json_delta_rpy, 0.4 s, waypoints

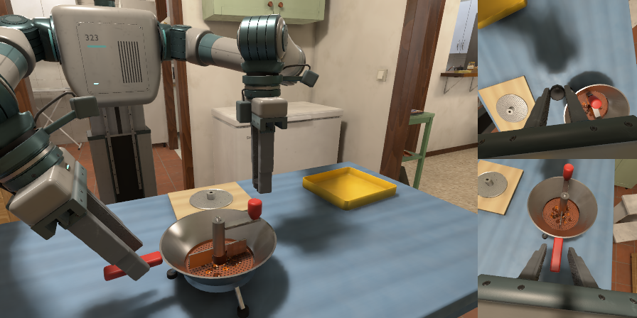R 775 -88 91, 2 50 -86, 100 -4 0, 48. L 715 165 124, 1 0 -100, 96 -28 1, 32. Base. Camera 1139 -117 346, -83 45 -32, 48 88 -1

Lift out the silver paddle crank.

{"right": {"position": {"x": 1.8, "y": 81.8, "z": 50.1}, "rotation": {"roll": -1.6, "pitch": 0.2, "yaw": -0.4}}, "left": {"position": {"x": -33.4, "y": 60.6, "z": -74.3}, "rotation": {"roll": -0.1, "pitch": 0.2, "yaw": -29.0}, "grip": 0.00}, "base": {"forward": -0.1, "left": 0.0, "turn_left": 0.0}}
